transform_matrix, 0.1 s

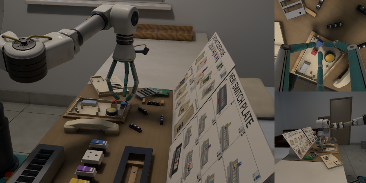R 612 -46 833, -2 0 -100, 0 -100 0, 27, tips 0 -20 199, 17 10 199, -17 10 200. Camera 809 -1050 1295, -13 91 -40, 99 15 2
matrix: 1.000 -0.003 -0.025 0.612 -0.003 -1.000 0.002 -0.046 -0.025 -0.002 -1.000 0.833; gripper: 0.027; thumb: 0.000 -0.020 0.199; index: 0.017 0.010 0.199; middle: -0.017 0.010 0.200

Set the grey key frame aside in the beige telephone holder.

matrix: 0.999 0.041 -0.026 0.615 0.041 -0.999 0.002 -0.039 -0.026 -0.003 -1.000 0.837; gripper: 0.044; thumb: 0.000 -0.031 0.199; index: 0.027 0.016 0.199; middle: -0.027 0.016 0.200
